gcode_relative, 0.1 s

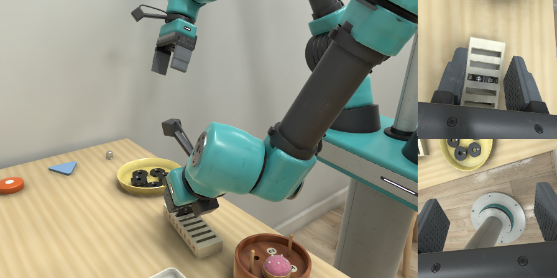R 489 -298 225, 39 26 -89, 5 -96 -26, 94. L 596 -7 54, -3 -70 -71, -100 3 1, 42. Camera 855 498 399, -48 -79 -38, -86 51 3

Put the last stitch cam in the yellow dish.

T2 G91 G1 X0.0 Y0.0 Z-1.9
